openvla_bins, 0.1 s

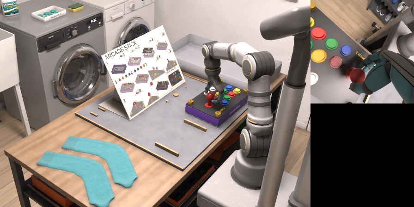R 238 -35 1696, -32 55 77, 61 74 -28, 38, tips 13 14 104, 18 65 105, 3 65 105. Base. Camera 1023, 1 -83 -55

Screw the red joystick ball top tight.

128 127 128 121 106 103 124 128 127 128 128 129 128 128 129 128 128 128 128
